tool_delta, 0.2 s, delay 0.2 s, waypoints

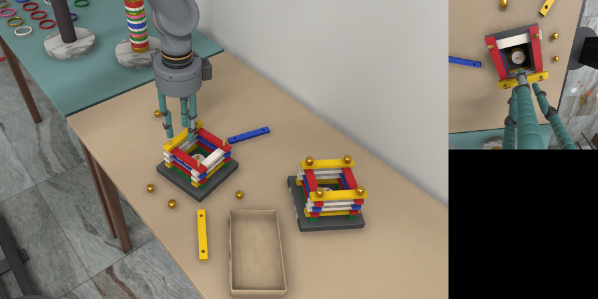R -79 650 672, 0 100 0, -17 0 -99, 43. Camera 760, 3 73 68, 100 -4 0

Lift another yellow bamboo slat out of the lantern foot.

R500500504500500500500
